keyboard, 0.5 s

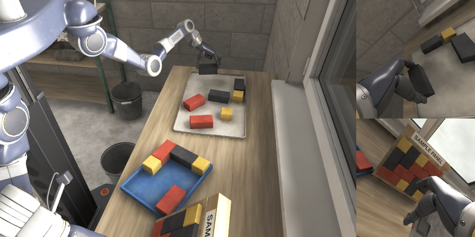R -191 599 213, 0 100 0, 98 0 -21, 96, tips 15 -12 123, 21 106 124, 4 106 125, -13 107 122, -28 104 102. L 129 684 1201, 0 100 0, -100 0 0, 93, tips 15 6 124, 24 -103 125, 6 -102 126, -10 -41 57, -21 -41 52. Base. Camera 775, -3 66 75, 100 4 0

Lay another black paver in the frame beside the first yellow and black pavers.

R> s1 L> a26 r22 s131 e8 x15 ring 0 -2 -1 little 0 -1 0
